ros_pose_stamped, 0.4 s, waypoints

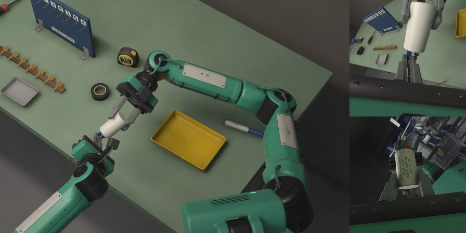R 568 -166 1109, -23 97 -7, -69 -21 -69, 39. L 589 -95 1078, 63 -63 -45, -70 -21 -69, 4. Camera -132 389 2427, 38 -42 -83, -74 -68 1
right_pose: {position: {x: 0.5680, y: -0.1662, z: 1.1091}, orientation: {x: -0.700, y: 0.206, z: 0.339, w: 0.594}}
right_gripper: {position: 0.0391}
left_pose: {position: {x: 0.5891, y: -0.0954, z: 1.0778}, orientation: {x: -0.575, y: 0.629, z: -0.522, w: 0.026}}
left_gripper: {position: 0.0039}

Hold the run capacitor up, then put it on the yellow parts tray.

right_pose: {position: {x: 0.5673, y: -0.1684, z: 1.1085}, orientation: {x: -0.700, y: 0.205, z: 0.339, w: 0.594}}
right_gripper: {position: 0.0292}
left_pose: {position: {x: 0.5904, y: -0.0929, z: 1.0738}, orientation: {x: -0.578, y: 0.629, z: -0.519, w: 0.028}}
left_gripper: {position: 0.0005}
